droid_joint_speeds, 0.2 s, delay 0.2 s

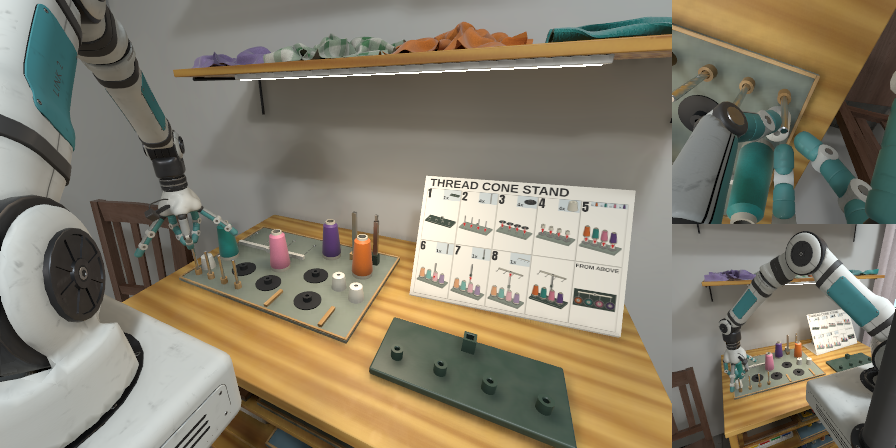R joints -43 41 92 0 47 -11, 484 401 113, 0 -1 -100, 58 81 -1, 19, tips 0 -17 147, 113 -37 129, 10 14 147, -11 14 147, -113 -37 129. Torso joints 703. Base. Camera 26 -296 490, 80 43 -42, 46 -89 -3

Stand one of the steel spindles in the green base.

[-0.01, 0.02, 0.00, 0.00, -0.02, 0.01, 0.98, 0.000, 0.016, 0.000, 0.000, 0.000, 0.000, -0.008, -0.016, 0.001, 0.009, -0.017, 0.000, 0.000, 0.000, 0.000, 0.000, 0.000, 0.000, 0.00]
